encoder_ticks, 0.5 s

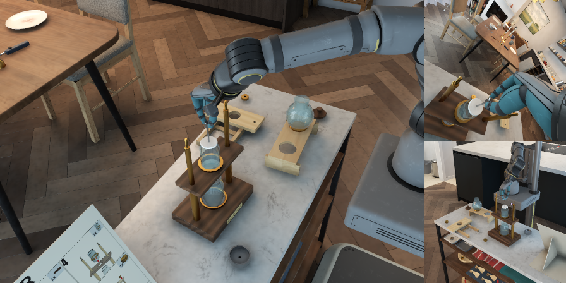R joints -59 21 -24 81 -25 60 64, 489 263 292, -1 0 -100, 96 -30 -1, 3, tips 13 27 104, 13 47 105, 5 38 53. Torso joints 527. Base. Camera 118 792 843, 41 -60 -69, -85 -52 -5
1374,2282,1776,2974,1765,2731,2779,3,13,27,104,13,47,105,5,38,53,527,0,0,2048

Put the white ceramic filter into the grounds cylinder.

1373,2283,1776,2990,1761,2712,2787,0,14,38,101,15,36,101,5,37,53,527,0,0,2048
